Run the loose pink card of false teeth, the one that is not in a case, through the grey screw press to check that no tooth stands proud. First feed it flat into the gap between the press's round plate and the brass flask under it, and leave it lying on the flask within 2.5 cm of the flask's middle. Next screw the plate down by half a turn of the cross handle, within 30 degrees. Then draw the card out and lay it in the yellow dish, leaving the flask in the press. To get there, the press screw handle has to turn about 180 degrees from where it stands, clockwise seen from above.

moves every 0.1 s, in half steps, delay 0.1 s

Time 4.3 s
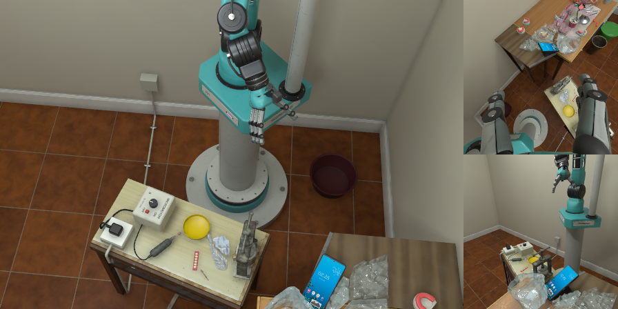C559 R540814451539576448421499439106t500436622i519562623m500562623r481562623

hold
Ri500502499r500502499
Ri500509496r500509496
Ri500512494r500512494
Ri500520488r500520488
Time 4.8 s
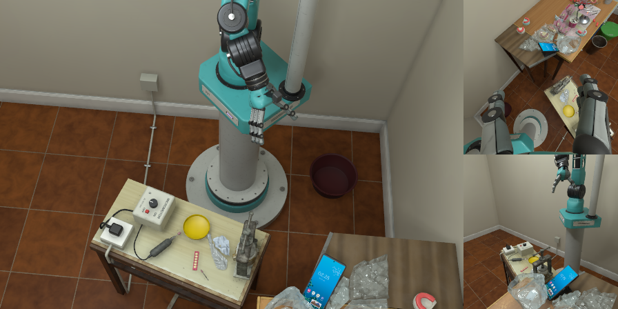C559 R540814451539576448421499439106t500436622i519564622m500562623r481564622

hold
Ri500512491r500512491
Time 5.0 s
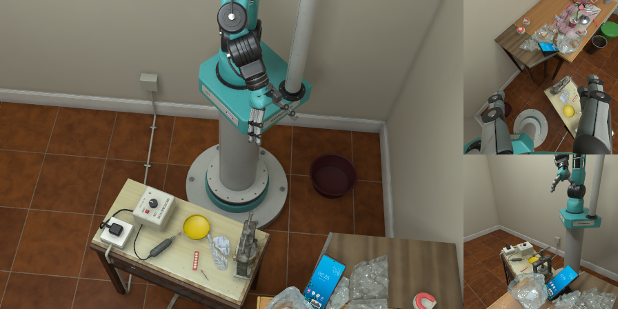C559 R540814451539576448421499439106t500436622i519574618m500562623r481574618

hold
Ri500503497r500503497
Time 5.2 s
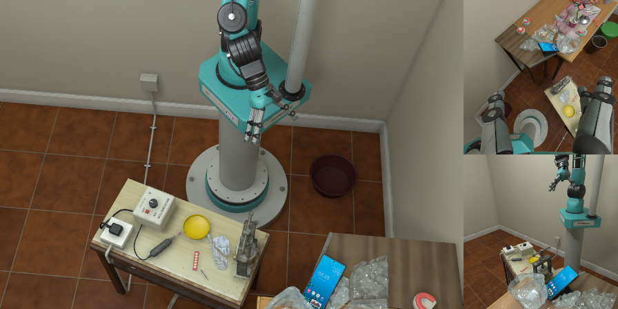C559 R540814451539576448421499439106t500436622i519583611m500562623r481583611

hold
R496510498500502500500t500504500m500496500
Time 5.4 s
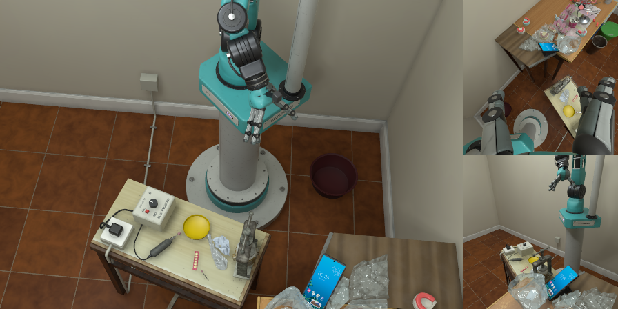C559 R540814451539576448421499439106t500436622i519584610m500562623r481584610

R488526494500506500500t500507500m500493500
R477550488501510502500t500510500m500490500
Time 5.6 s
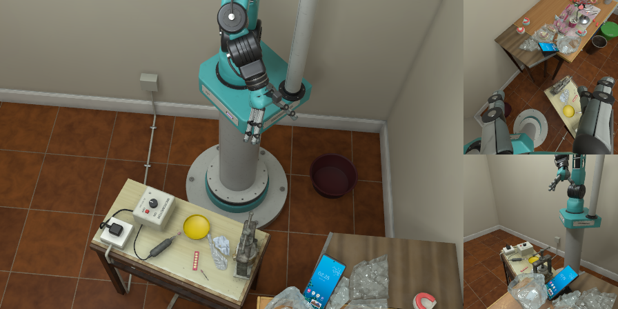C559 R540814451539576448420499440106t500437622i519583611m500562623r481583611

R468570479500514503500t500511500m500490500
R460586476500516503500t500510499m500489499
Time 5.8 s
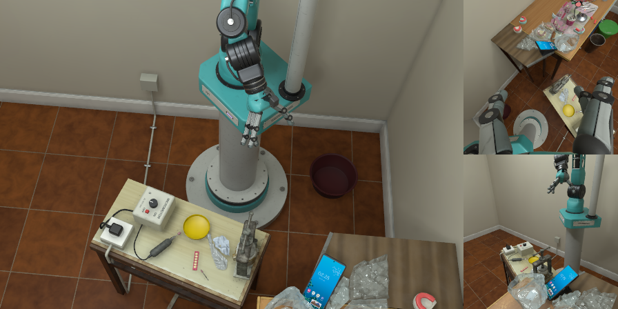C559 R538819449537576447418499442099t500442622i519583611m500556624r481583611

R454596475500518503500t500508499m500489498
R454600475500520503500t500506500m500489495
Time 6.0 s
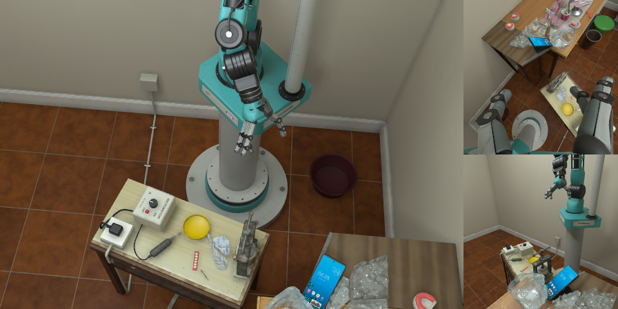C559 R534828447533576445415498447086t500448622i519583611m500549624r481583611

R456602474500520503500t500506499m500490491
R453602473498520504500t500506497m500490488
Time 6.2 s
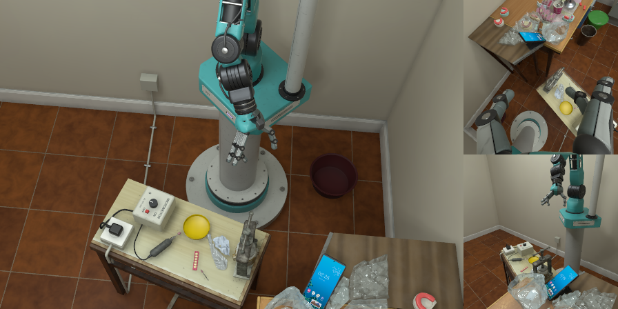C559 R529838444528577443412497453075t500452622i519583611m500542622r481583611

R453602473497520502500t500508494m500490490
R454602475497520502500t500509492m500490494
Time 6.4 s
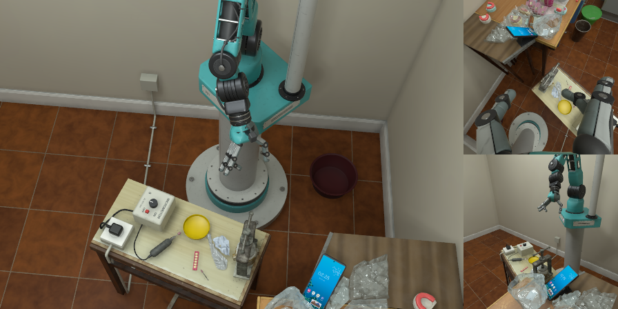C559 R525849441523577440409496459065t500455621i519583611m500535615r481583611

R454602475498520501500t500509489m500489497
R455600472497520502500t500510490m500493499
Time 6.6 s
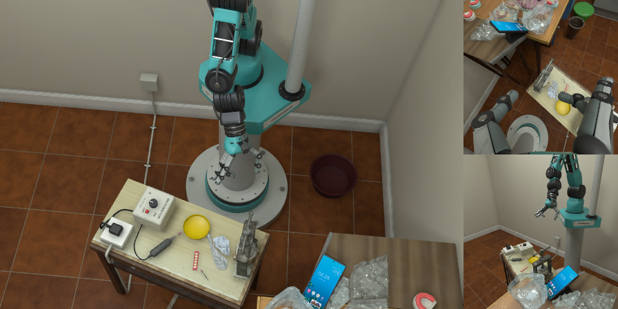C559 R520859438519576438406495466054t500460618i519583611m500529610r481583611

R453602471496520501500t500509493m500495500
R456600474496520501500t500507496m500496500
